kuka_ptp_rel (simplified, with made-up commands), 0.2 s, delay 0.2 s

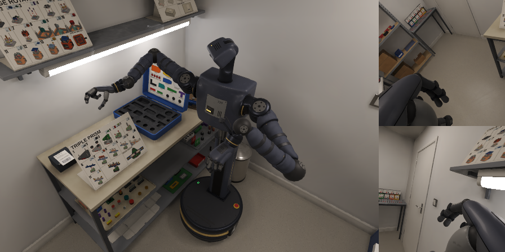R joints 54 108 -58 122 13 -37 118, 514 -519 453, 76 2 -65, 54 -59 60, 54, tips 15 13 124, 24 82 126, 7 81 126, -10 40 66, -21 39 60. L joints 58 54 -31 134 69 -100 41, 434 202 386, 0 0 -100, -94 34 0, 21, tips 15 -29 125, 24 -65 125, 7 -65 125, -10 -41 66, -21 -39 60. Torso joints 841. Base. Camera 1067 511 1192, -63 -45 -64, -60 80 2

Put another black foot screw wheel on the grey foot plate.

R: PTP_REL {A1 0.34, A2 0.71, A3 -0.47, A4 0.44, A5 -0.39, A6 0.27, A7 0.65}
R: GRIP(53.8)
L: PTP_REL {A1 -0.01, A2 0.30, A3 0.34, A4 0.69, A5 0.36, A6 -0.16, A7 0.42}
L: GRIP(21.5)
SET_base({forward -1.1, left 0.0, turn_left 0.01})
